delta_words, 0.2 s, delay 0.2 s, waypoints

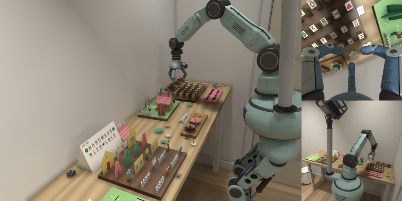R 147 505 1490, -2 100 -5, -99 -2 -12, 44, tips 0 -30 133, 26 15 133, -26 15 132. Base. Camera 616, -2 39 92, 100 5 0

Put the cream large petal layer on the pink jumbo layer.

R left 44 down 52 away 44 tipnear 1 cw 3 tipleft 1 open 1t500500500i500501500m500500500 B500500500
